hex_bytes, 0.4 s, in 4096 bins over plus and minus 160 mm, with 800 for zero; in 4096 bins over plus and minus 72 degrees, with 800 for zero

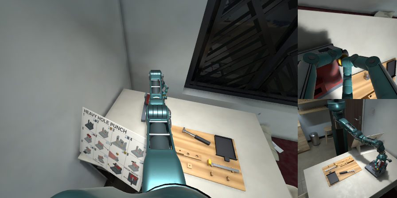R 116 587 630, 54 83 14, 62 -27 -74, 15, tips 0 -21 153, -4 -2 140, -19 11 153. Base. Head 34 46. Camera 742, 0 71 70, 100 0 0

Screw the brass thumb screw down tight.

81B7D87FC99D8EC534CCE8007D77F68EC88C87D7C581C7F7800800800800800
